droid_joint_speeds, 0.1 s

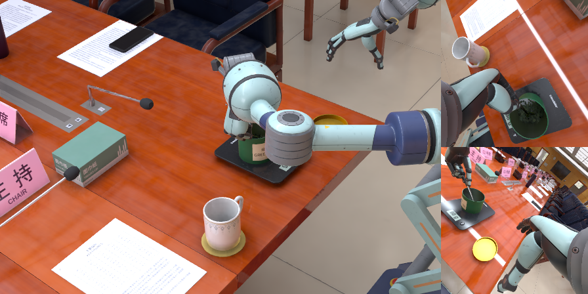R joints 100 40 -89 129 -115 82 -104, 465 -73 965, -1 0 -100, 97 26 -1, 96, tips 15 -21 117, 21 115 119, 4 116 120, -13 115 117. L joints 96 46 -98 87 95 -88 137, 587 251 884, 5 -59 -81, 12 -80 59, 0, tips 16 -41 123, 17 -53 125, 7 -45 63, -10 -44 56. Torso joints 314. Camera -331 1417 2041, 51 -59 -63, -78 -62 -5

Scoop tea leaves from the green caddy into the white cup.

[0.00, 0.00, 0.00, 0.00, 0.00, 0.00, 0.00, 0.00, 0.000, 0.000, 0.000, 0.000, 0.000, 0.000, 0.000, 0.000, 0.000, 0.000, 0.000, 0.000, -0.05, 0.07, 0.06, -0.02, 0.08, 0.06, -0.09, 1.00, 0.000, 0.000, 0.000, 0.000, 0.000, 0.000, 0.000, 0.000, 0.000, 0.000, 0.000, 0.000, 0.000]
